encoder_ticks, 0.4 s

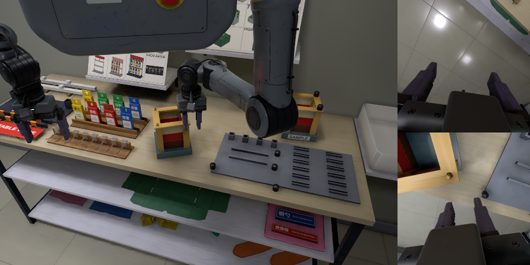R joints -18 5 -16 109 -48 -90 61, 269 -114 960, 0 0 -100, 8 -100 0, 37. L joints 47 83 -104 139 -49 -43 130, 150 320 1050, 0 0 -100, 0 -100 0, 94. Torso joints 687. Base. Camera -544 -45 1555, 79 -9 -61, -12 -99 -1
1845,2108,1862,3284,1502,1025,2738,37,2583,2987,866,3626,1494,1559,3527,94,687,0,0,2048

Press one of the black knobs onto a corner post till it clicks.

1780,2282,1838,3287,1530,1191,2795,37,2583,2987,866,3626,1494,1558,3527,94,687,0,0,2048
